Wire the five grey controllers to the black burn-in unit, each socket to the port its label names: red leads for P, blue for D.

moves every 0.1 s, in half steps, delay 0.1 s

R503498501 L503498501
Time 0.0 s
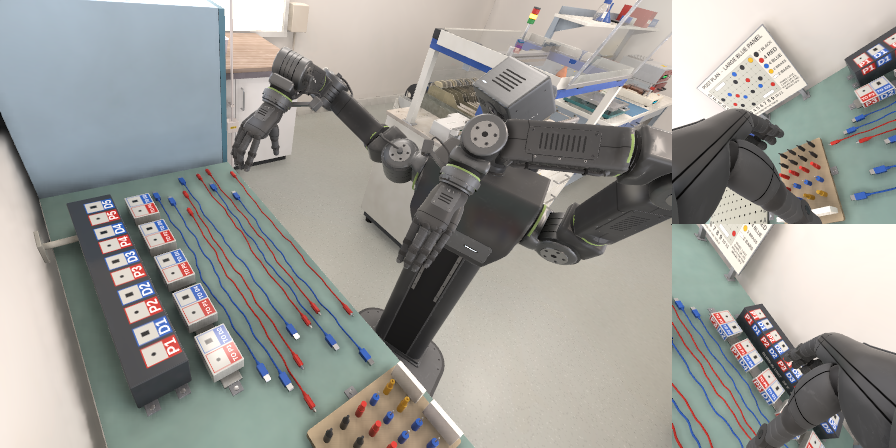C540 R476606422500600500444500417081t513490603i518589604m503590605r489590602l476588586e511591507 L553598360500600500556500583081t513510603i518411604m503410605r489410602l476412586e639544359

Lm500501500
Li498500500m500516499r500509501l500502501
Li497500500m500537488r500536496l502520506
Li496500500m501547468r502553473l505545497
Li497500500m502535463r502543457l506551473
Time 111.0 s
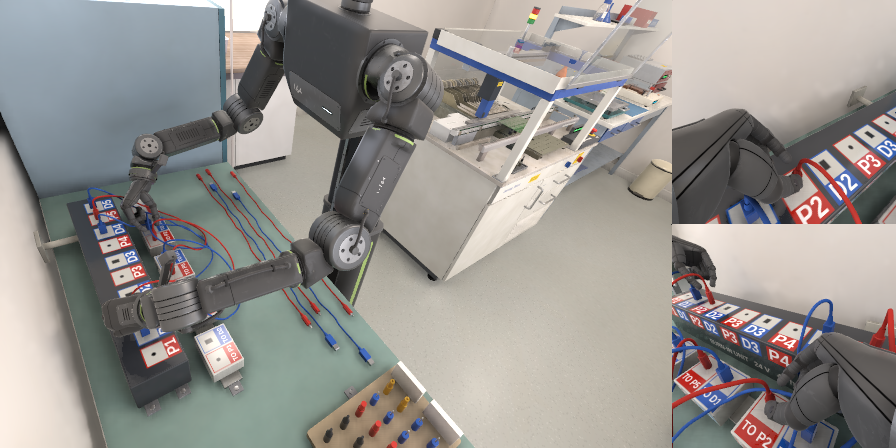C540 R409665419553576463438505422010t512523604i512555605m506536562r491535555l482533550e451621506 L428653351480577560591491541006t512474604i513447605m506464562r492466555l482467549e522612372

R495432525526506538500 L519450485454498490500l500500501
R497420538521506539500e504490545 L529442483452498496500
R499412552518504541500e508488555 L541440482450498505500
R503416565514504539500 L554444483452498508500
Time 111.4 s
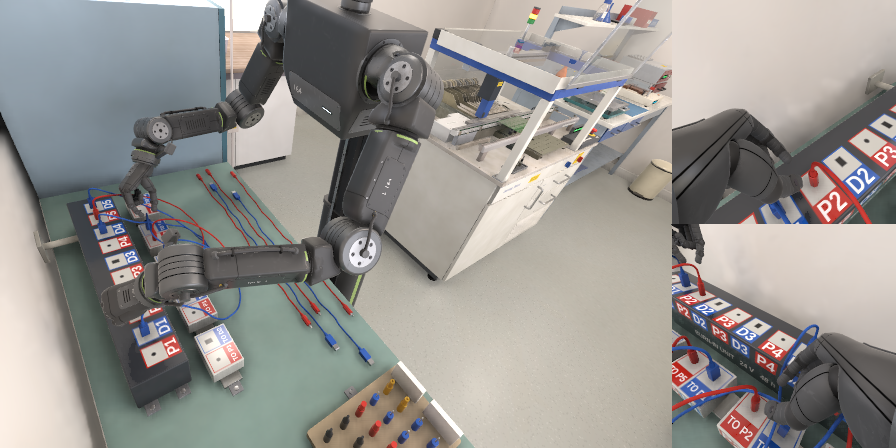C540 R407655423536589472435503424010t512523604i512555605m506536562r491534555l482533550e450619513 L431646348484590540590497544006t512474604i513447605m506464562r492466555l482467550e528612369

R509426574516506538500 L565454490455496508500
R513442580520508537500 L574466499457494505500
R515460584523508538500 L581478506458492499500
R520480590527510537500 L590492516458490495500
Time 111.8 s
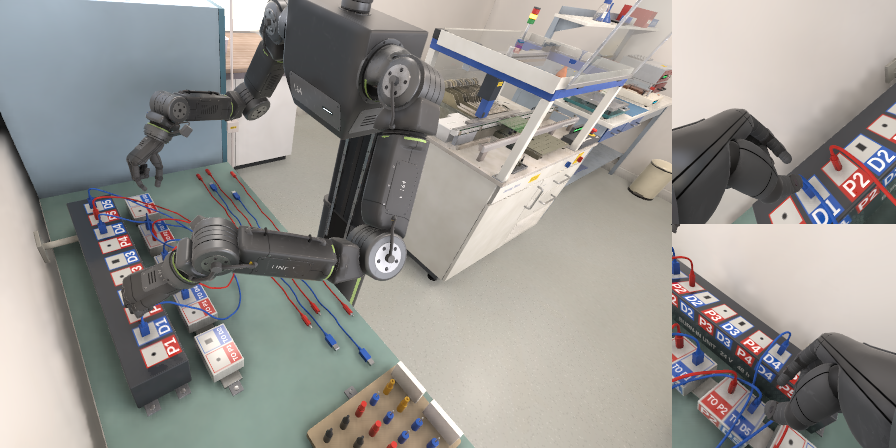C540 R407644435515597480433495426010t512523604i512555605m506536562r491534555l482533550e453617523 L441639346480597516589511545006t512474604i513447605m506464562r492466555l482467550e540614369

R521496596530510538500 L600504524457488490500
R523514603533512538500 L609518533458486487500
R524530607533512538500 L617528542459486486500
R524546611535512537500 L622540548460486484500
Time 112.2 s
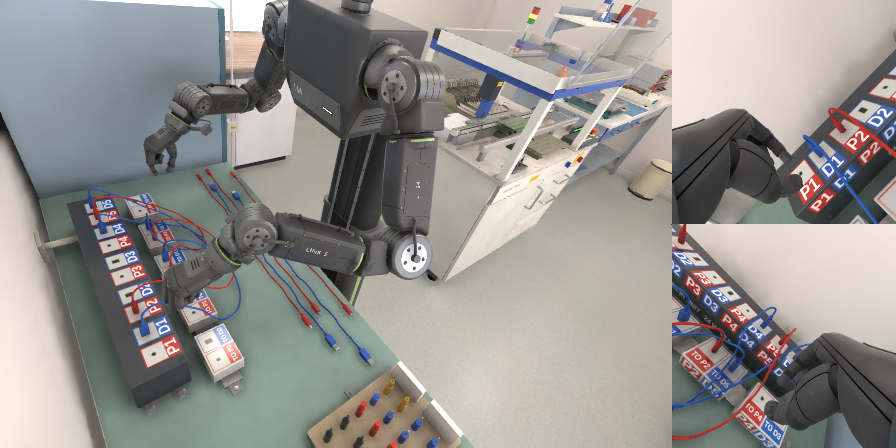C540 R410644452491600497429492430010t512523604i512555605m506536562r491534555l482533550e463612537 L459641349485598489586518547006t512474604i513447605m506464562r492466555l482467550e558617376

R524556611535510534500 L625550553462486482500
R525564609534510533500 L623558557463486481500
R524570607533510531500 L621562561465488480500
R523574603534510530500 L617566563467488479500
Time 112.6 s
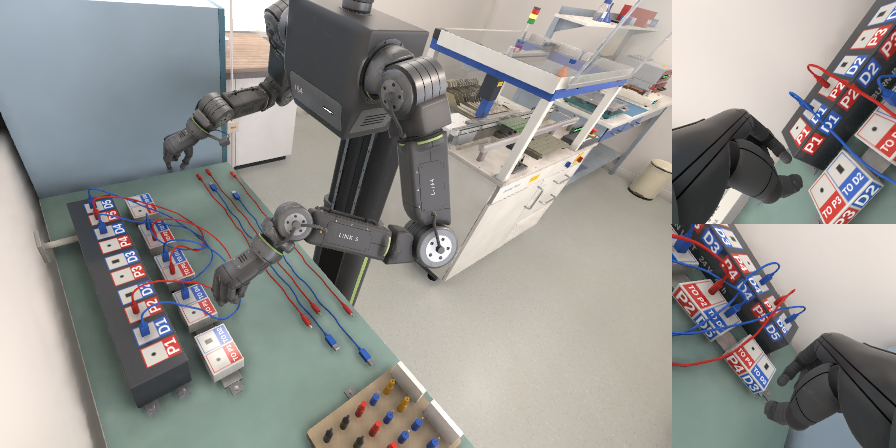C540 R412651468476596513427491432010t512523604i512555605m506536562r491534555l482533550e473609543 L476647356494595471584520550006t512474604i513447605m506464562r492466555l482467550e571617385

R524576600533510528500 L614570566468488478500
R522574594532510527500 L608572565469486475500
R519570586531508525500 L599572561471486474500e547484591
R517562575530508523500 L586568556472486473500
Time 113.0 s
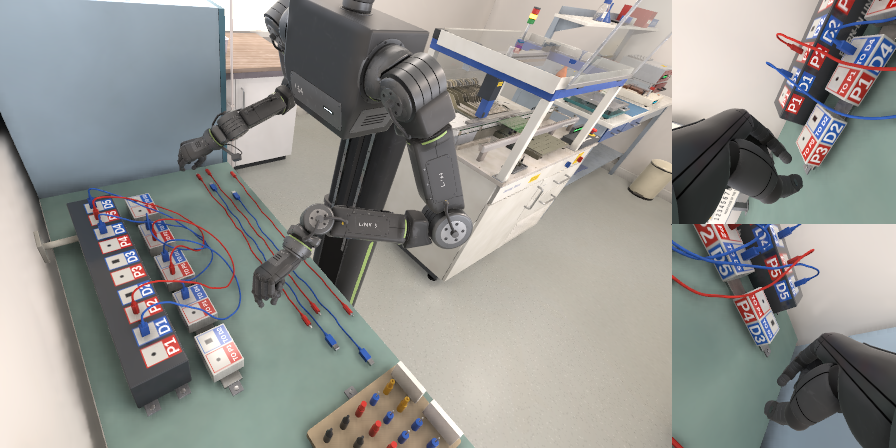C540 R415662483463588530425490435010t512523604i512555605m506536562r491534555l482533550e488607546 L493658365507589455583519552006t512474604i513447605m506464562r492466555l482467550e584615400

R515554565531508520500 L572562550473486470500
R511546553529510519500 L559558545474486469500
R508538545527510515500 L548552540475486466500
R507532536524508515500 L538546532479486468500e473514564
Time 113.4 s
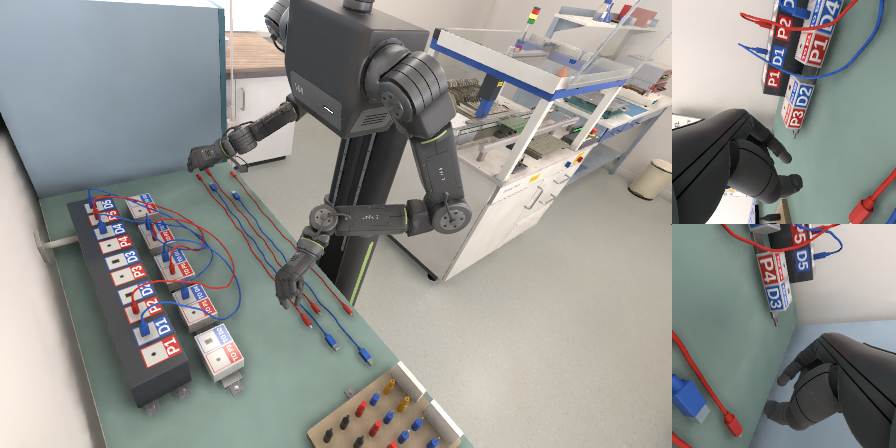C540 R416670494455577545423492437010t512523604i512555605m506536562r491534555l482533550e498608542 L505667372524579444582515556006t512474604i513447605m506464562r492466555l482467550e587614413

R506528530521506513500 L531542528481486472500e470512566
R506528523517506510500 L523540520487490477500e472510555
R504526517 L517538515490492485500
R501520509506502506500 L511528509
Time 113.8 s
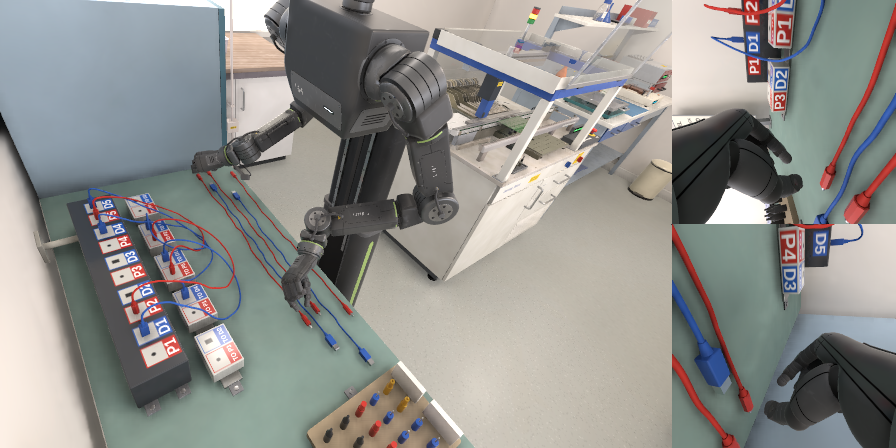C540 R417674499452569554421493439010t512523604i512555605m506536562r491534555l482533550e503609537 L511673377539569439580508560006t512474604i513447605m506464562r492466555l482467550e582616422

hold
R500504500
hold
hold
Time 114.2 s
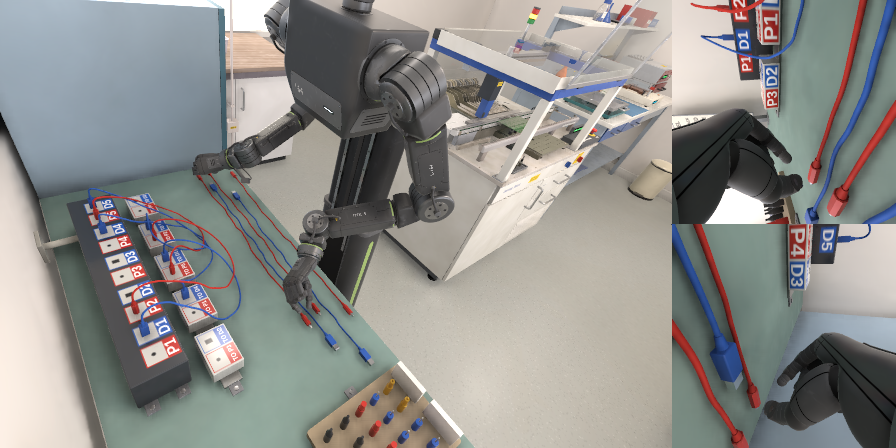C540 R417676500451567556421493439010t512523604i512555605m506536562r491534555l482533550e504610535 L512676378541567438579508561006t512474604i513447605m506464562r492466555l482467550e581616425

hold
hold
L499502498
L498502497
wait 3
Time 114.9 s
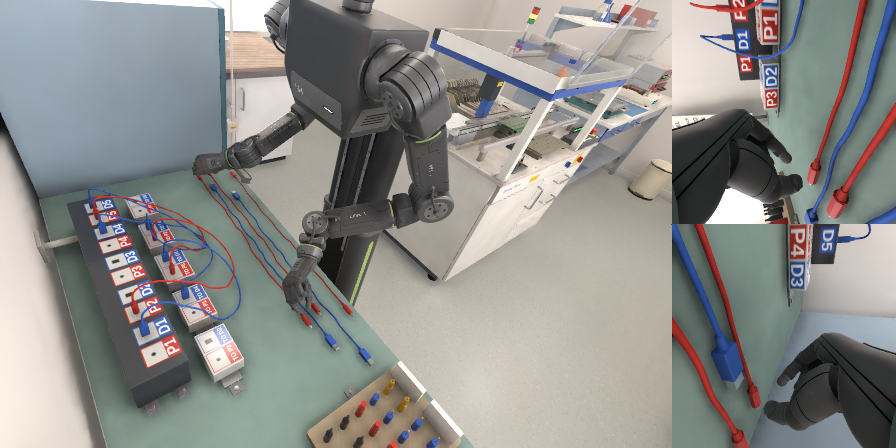C540 R417676500451567556421493439010t512523604i512555605m506536562r491534555l482533550e504610535 L511676377541567438579508561006t512474604i513447605m506464562r492466555l482467550e580617424

R500510500 L500512500502500499500
R500522500502500499500 L500522500
R499530498 L502530499
R499532498 L501532497
R499528498 L499528498
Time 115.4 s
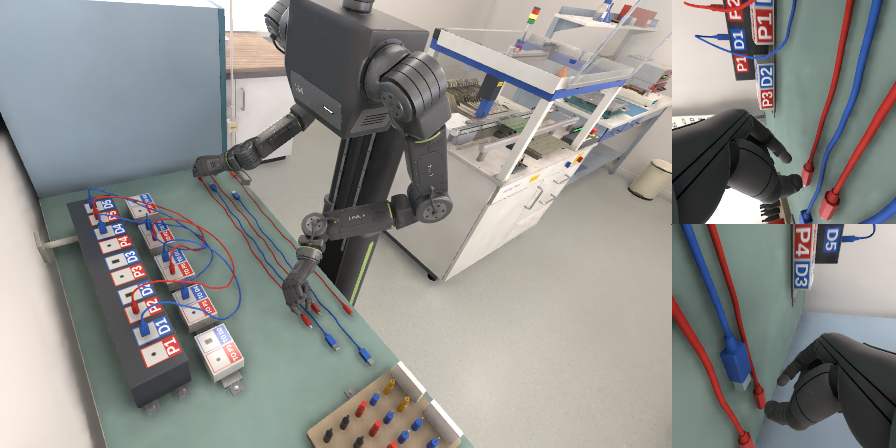C540 R417679500451567556421493439010t512523604i512555605m506536562r491534555l482533550e503611534 L512679377542567438579507561006t512474604i513447605m506464562r492466555l482467550e579617424

R502522499 L499522498
R502516499 L500516500
L500510500
R500506500
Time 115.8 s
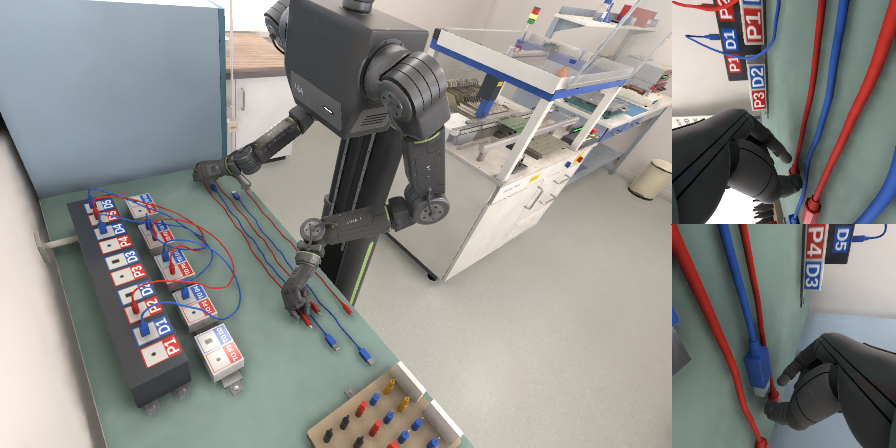C540 R417683500451566556421493439010t512523604i512555605m506536562r491534555l482533550e502613533 L512683377542567438579507561006t512474604i513447605m506464562r492466555l482467550e578618424

hold
Lt502501500
Rt502500501
Rt502504500i501495500 Lt502496500i500505500
hold
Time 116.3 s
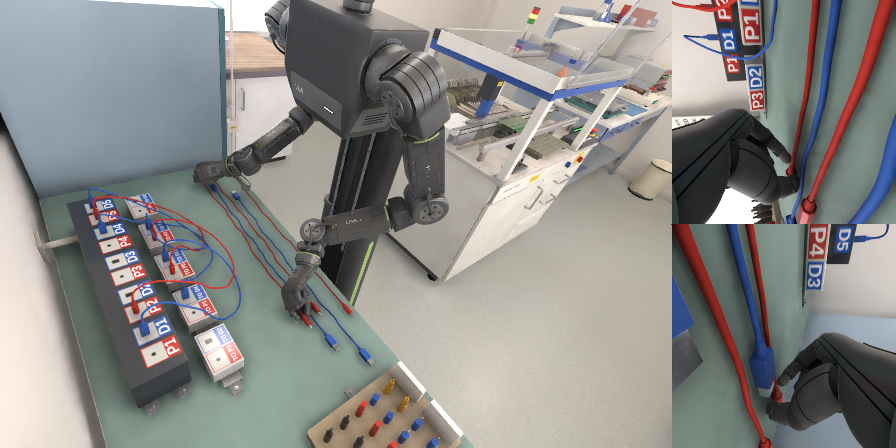C540 R417683500451566556421493439010t511524604i512555605m506536562r491534555l482533550e502613532 L511683377542567439579507561006t511474604i513447605m506464562r492466555l482467550e578618424

Rt502505500i501495500 Li501505500
Rt502504500i500495500 Lt502496501i501506500
R499500498t502504500i500495500 Lt502496500i501507499
Rt502505500i501494500 Lt502499500i501504499
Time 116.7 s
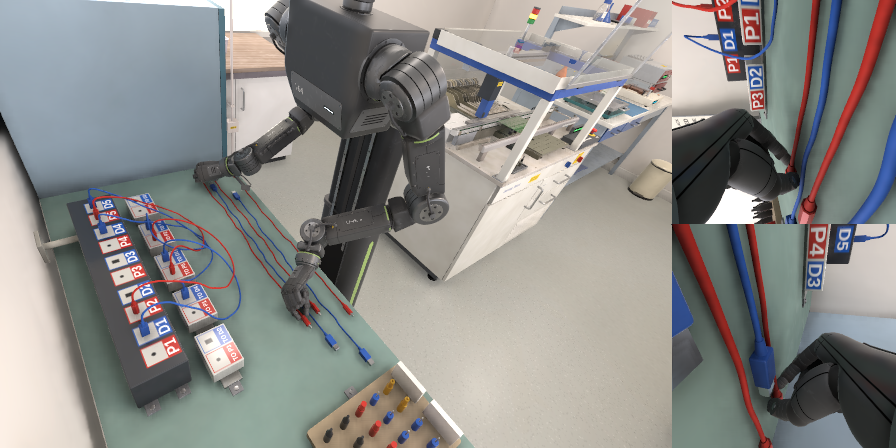C540 R417683500451566556421493439003t511527604i513550606m506536562r491534555l482533550e502613532 L511683377542567438579507561001t511471605i513450606m506464562r492466555l482467550e578618424

Lt502495498i501507497m500500499l500500499
Rt502504499i501495498 Lt503490497i502511496m500500497r500500498l500500498
Rt502508497i502491496m500500498r500500498l500500498 Lt503490496i502511496
Rt502512495i502487494m500500497 Lt502489496i502513495m500500497r500500497l501500498
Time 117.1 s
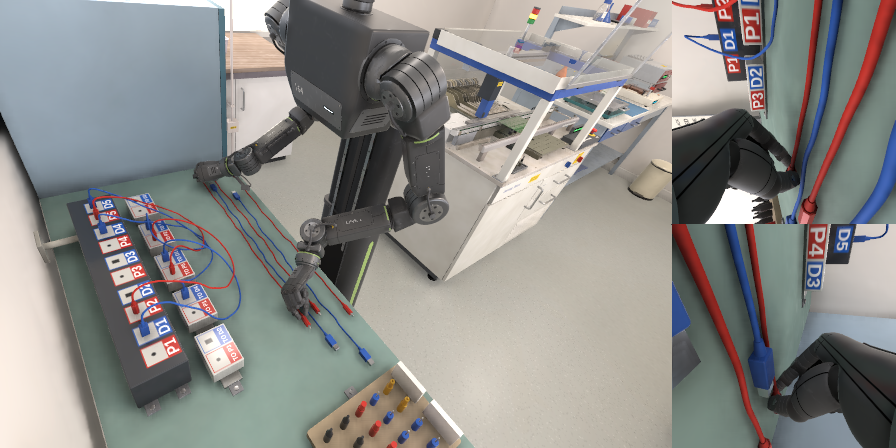C540 R417683500451566556421493439000t511529605i514548606m506536562r491534555l482533550e502613532 L511683377542567438579507561000t511470604i513452606m506464561r492467555l482467549e578618424

Rt502511496r500500497l501500498 Lt502489496m500500497l501499498
Rm500500497l501501498 Lr500500498
Rt502510497i502489496r500500498 Lm500500497r500500498l500500498
Rt502511497i502488496m500500497r500500498l500500498
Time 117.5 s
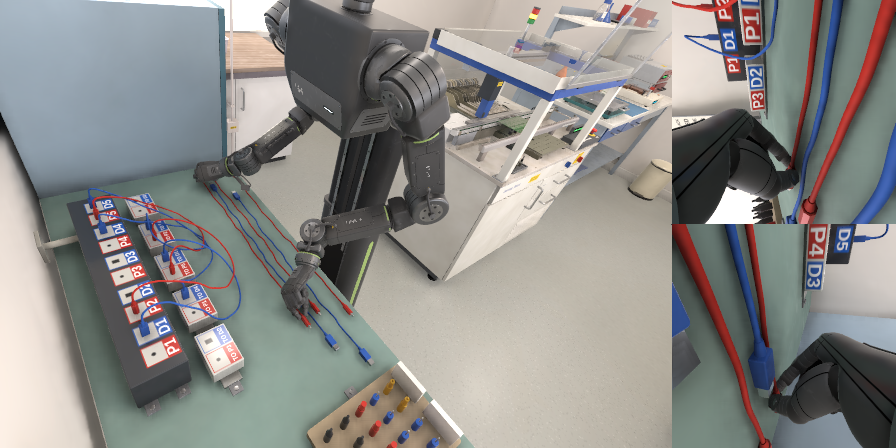C540 R417683500451567556421493439000t512530604i514546605m506536558r492534552l482533547e502613532 L511683377542567438579507561000t511469604i513453606m506464557r492467552l482466546e578618424

Rr500500498l500500498 Lm500500497r500500498l500500498
Rm500500497r500500498
Rt502511496r500501498l500500498
R500496500499500498500 L500496500m500499499r500499498l500499499
